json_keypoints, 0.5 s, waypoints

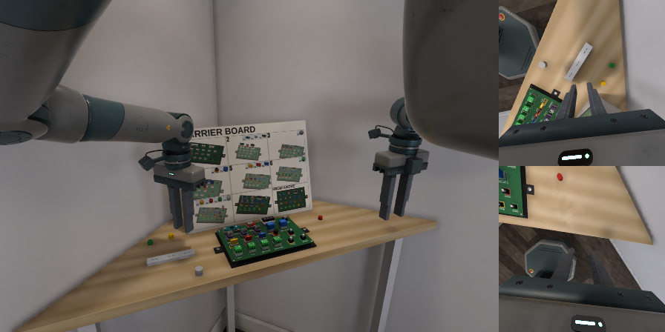R 444 -286 98, 0 0 -100, 1 -100 0, 40. L 631 226 66, 0 0 -100, 76 65 0, 26. Base. Camera -30 287 449, 89 -33 -32, -35 -94 0
{"right": {"points": [444.2, -286.6, 217.8, 443.7, -256.4, 97.9, 444.3, -316.0, 97.7]}, "left": {"points": [630.5, 225.8, 186.4, 647.9, 241.0, 66.4, 613.2, 211.1, 66.4]}, "base": [0.0, 0.0, 0.000]}

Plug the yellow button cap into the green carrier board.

{"right": {"points": [444.3, -286.6, 217.5, 443.8, -256.5, 97.6, 444.4, -316.1, 97.4]}, "left": {"points": [686.6, 257.3, 168.4, 709.6, 258.4, 48.4, 663.7, 257.2, 48.3]}}
